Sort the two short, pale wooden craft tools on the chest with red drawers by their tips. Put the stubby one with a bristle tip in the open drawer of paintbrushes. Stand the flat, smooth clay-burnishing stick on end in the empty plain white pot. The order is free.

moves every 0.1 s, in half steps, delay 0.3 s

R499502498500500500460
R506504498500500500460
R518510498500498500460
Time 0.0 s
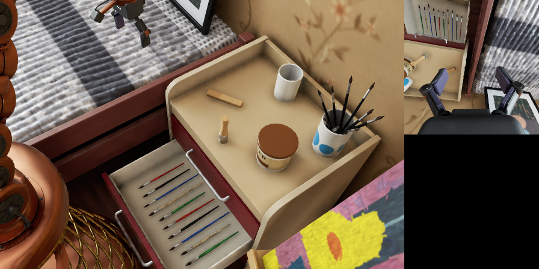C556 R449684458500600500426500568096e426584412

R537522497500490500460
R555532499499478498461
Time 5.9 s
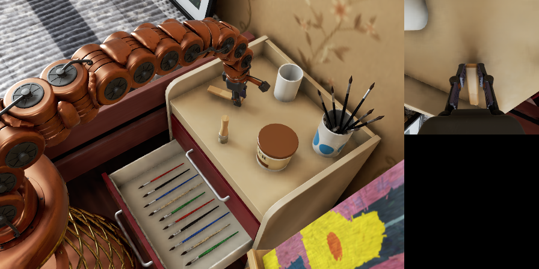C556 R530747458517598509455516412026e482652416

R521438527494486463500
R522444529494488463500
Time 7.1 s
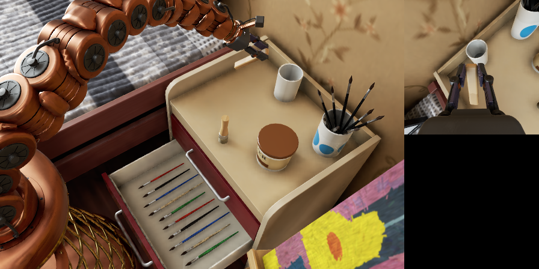C556 R545707473577562513498523403026e462632424

R553462500497484463500
R559472494497484463500
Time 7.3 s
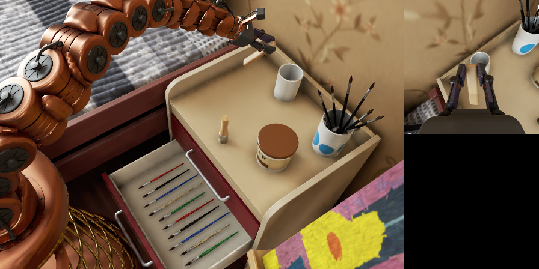C556 R550701473584552515506520402026e462633423

R562480491497484463500
R567488488498486465500
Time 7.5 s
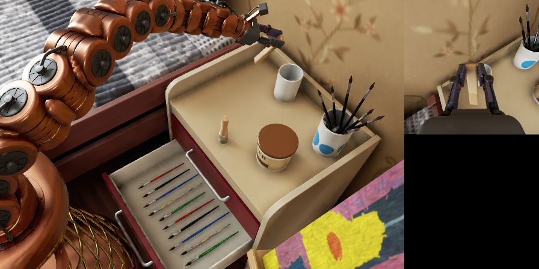C556 R555696474589541519513517402026e463636422

R566498486500488471500
R550508488499492481500
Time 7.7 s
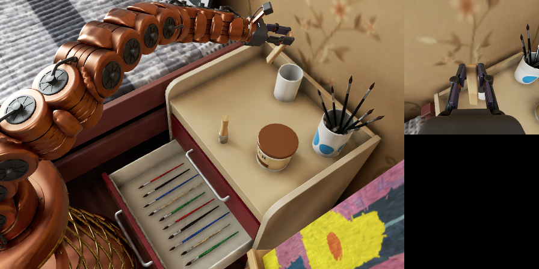C556 R562694474593529523521513403026e467641418

R530518491499496491500
R513512494
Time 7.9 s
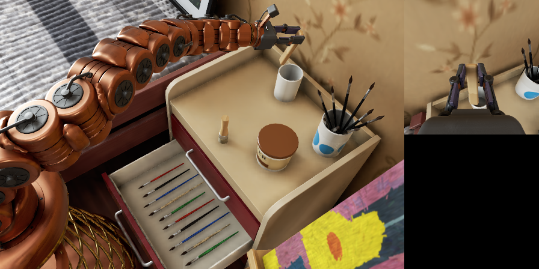C556 R569693473594519527526509404026e473648413

hold
hold
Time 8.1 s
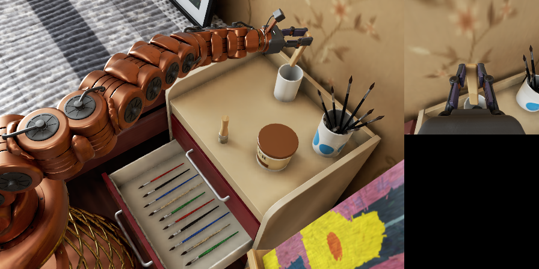C556 R574693472595513529529507404026e478656409

R499500498
R497502499
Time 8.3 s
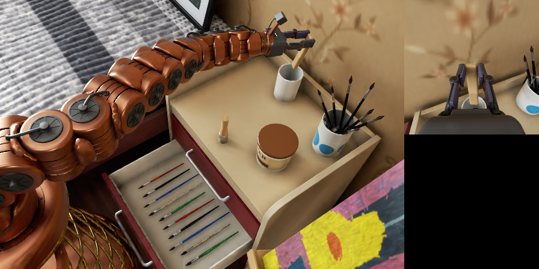C556 R575695471595513529529506404026e479659408

R496510501502498499500
R493520500
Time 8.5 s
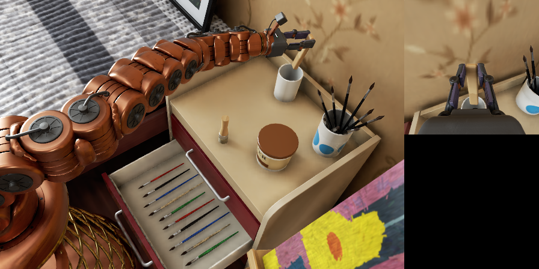C556 R575695471595513529529506404026e479659408

R491542497502496496500
R486562497504494495500
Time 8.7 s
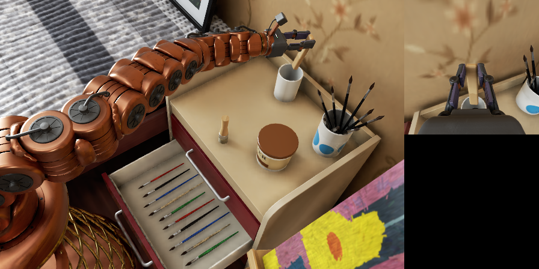C556 R575696471595513530529506405026e480659408

R488582496504494495500e507598510
R488588496503492493500e505590521
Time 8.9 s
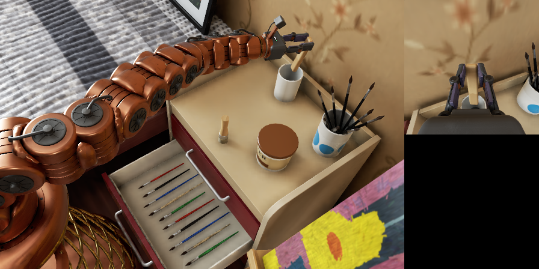C556 R574698471594512530530506405026e480662407

R488584496e499582527
R492568496502498499500e497576524
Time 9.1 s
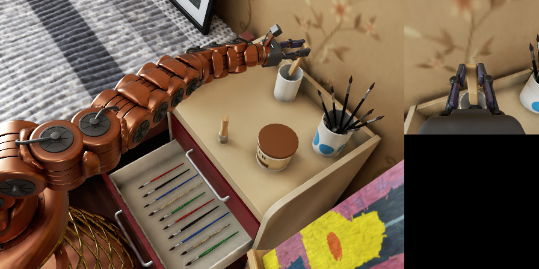C556 R573706471594510533532506406026e480669405

R492548498e494562526
R495536496e494554526
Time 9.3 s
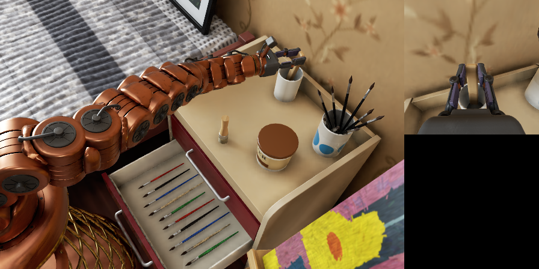C556 R572716471593507535535506407026e480676406

R494524499e493546522
R496516501e494544519
